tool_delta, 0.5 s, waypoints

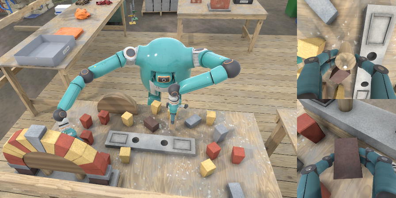R -452 954 597, 31 76 -57, -87 -1 -49, 51, tips 0 -33 145, 12 34 146, -12 35 146. L 117 909 796, 1 100 -1, -15 -1 -99, 35, tips 0 25 145, 12 -27 146, -12 -26 146. Base. Camera 1795, -3 68 74, 100 4 0

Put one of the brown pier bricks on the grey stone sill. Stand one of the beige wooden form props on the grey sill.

R537457461511496485485t500530490i500474494m500474494 L495513475502498503485t500470487i500523492m500522493 B500500500
